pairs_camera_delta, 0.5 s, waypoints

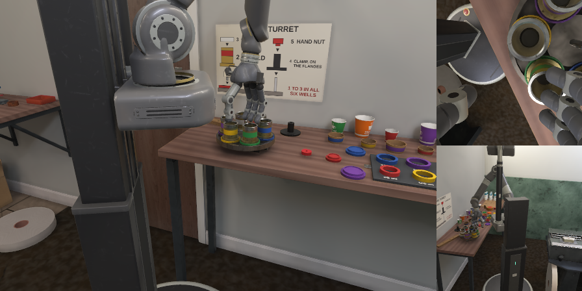R 77 -102 1023, -14 95 27, 76 -7 65, 79, tips 0 -53 176, 30 52 179, 0 50 178, -30 52 179. Base. Camera 458, -1 -92 -39

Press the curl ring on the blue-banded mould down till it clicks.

position x=+42 y=-12 z=+30 rotation rx=-0.1 ry=+0.0 rz=+0.1 grip=+1 thumb thumb_x=+0 thumb_y=+0 thumb_z=-1 index index_x=+0 index_y=-1 index_z=+0 middle middle_x=+0 middle_y=+0 middle_z=+0 ring ring_x=+0 ring_y=-2 ring_z=-1 | base forward=+0 left=+0 turn_left=+0.0
